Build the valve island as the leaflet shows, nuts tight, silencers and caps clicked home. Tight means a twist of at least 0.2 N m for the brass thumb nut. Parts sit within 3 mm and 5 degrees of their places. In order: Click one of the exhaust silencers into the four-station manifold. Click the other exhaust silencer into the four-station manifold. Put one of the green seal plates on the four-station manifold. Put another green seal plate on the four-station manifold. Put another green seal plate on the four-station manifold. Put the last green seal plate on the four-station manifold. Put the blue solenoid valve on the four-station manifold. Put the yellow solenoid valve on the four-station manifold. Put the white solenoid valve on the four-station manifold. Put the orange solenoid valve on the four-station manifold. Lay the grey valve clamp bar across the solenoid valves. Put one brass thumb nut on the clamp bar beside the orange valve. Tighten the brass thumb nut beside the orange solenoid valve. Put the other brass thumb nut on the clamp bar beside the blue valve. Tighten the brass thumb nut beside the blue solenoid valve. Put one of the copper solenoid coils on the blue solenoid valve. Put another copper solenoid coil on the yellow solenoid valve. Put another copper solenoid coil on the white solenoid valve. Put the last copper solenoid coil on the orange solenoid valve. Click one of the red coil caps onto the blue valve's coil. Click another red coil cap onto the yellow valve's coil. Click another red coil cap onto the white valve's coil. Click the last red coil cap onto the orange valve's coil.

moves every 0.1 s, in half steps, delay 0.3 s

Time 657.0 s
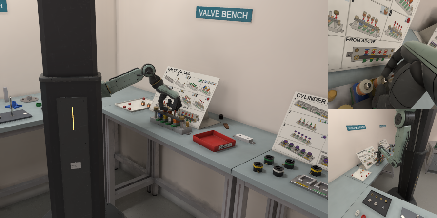C517 R511645686499600500600501494009t523535629i524574631m508554576r487552567e400613665

R498504500
R500502500t500498500
R500500500i500501500
Rt500496501i500503500
Rt500494500i499508499m500499504r500499503
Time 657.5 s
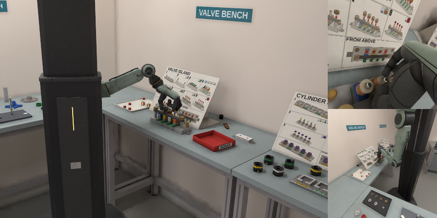C517 R511646686499600500600501494011t523534629i524575631m508554576r487552567e400613665

Rt500496500m500500507r500499506
Rt500500499i499503500m500500507r500499506
R500496500t500501499i500501500m500500507r500499507
R497480503m500499506r500499506
R488464513i500501500m500499505r500498505
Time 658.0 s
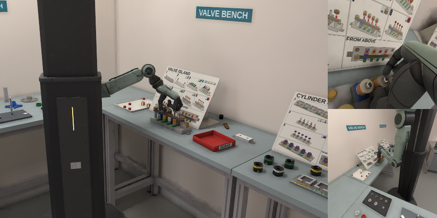C517 R511646686499600500600501494021t523528629i523583630m508553581r487551572e400613665

R467464536
R447474557
R432490572
R427504579500502502500
R426512582
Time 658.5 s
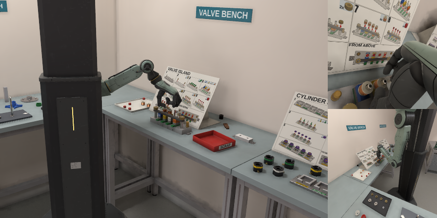C517 R506639691500600500600500494019t523529628i523584630m508552589r487548580e397613666

R426514582
R426514582500500500500
R426514582
R426514584
R433514586
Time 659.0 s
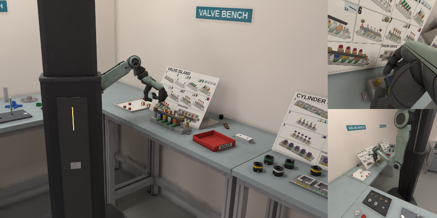C517 R486640713500600499600500493019t523529628i523584630m508552589r487548580e389614664

R443514594
R454514600
R474512606
R493512608502500502500
R508512605
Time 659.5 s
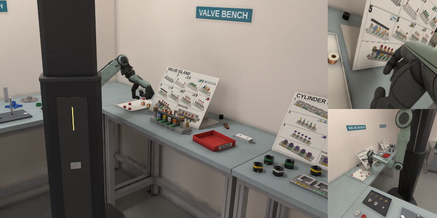C517 R468644737501600499600499493019t523529628i523584630m508552589r487548580e391613669

R517516597
R515524570
R511530543
R506520519
R501506506
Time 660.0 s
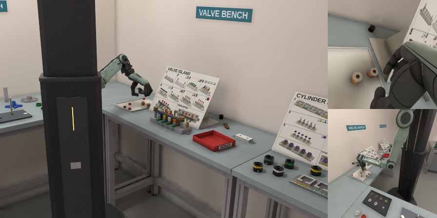C517 R468648765500600499600500493019t523529628i523584630m508552589r487548580e400609689

hold
hold
R502518508
R503534516
R503540514
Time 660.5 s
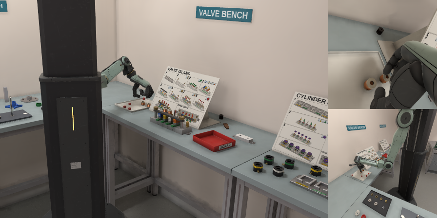C517 R469652769500600500600500493019t523529628i523584630m508552589r487548580e400609690

R501536506
R498520500
R498506500
hold
R500500500
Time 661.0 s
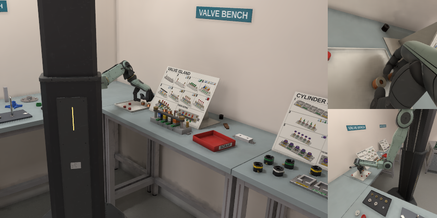C517 R469660771500600500600500493019t523529628i523584630m508552589r487548580e401608692

Rt500501500i500498500
Rt499505500i500495500
hold
Rt500503500i501495500
Rt500501500i500495500
